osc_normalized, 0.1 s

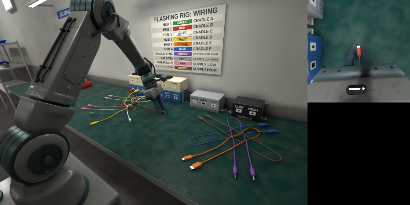R 593 53 21, 8 -34 -94, -98 -20 -1, 26. Base. Camera 22 -413 382, 68 61 -40, 64 -77 -9

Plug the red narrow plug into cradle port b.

[0.002, -0.002, -0.017, 0.000, 0.000, 0.000, 0.53, 0.000, 0.000, 0.000]
